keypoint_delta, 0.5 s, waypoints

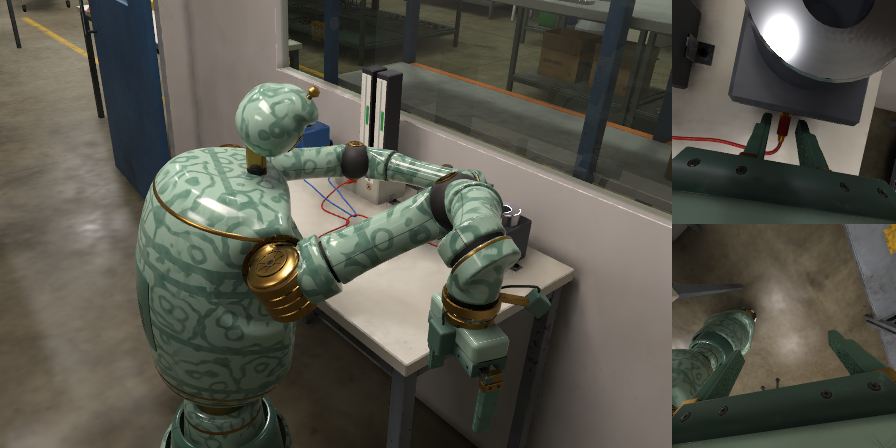R 168 581 609, 0 100 0, 33 0 -94, 110. L 375 817 1358, 30 93 23, 62 0 -79, 32. Base. Camera 875, 1 49 87, 100 -2 0

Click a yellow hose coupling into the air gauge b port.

R500500500 L484475502502500490501500500 B500500500
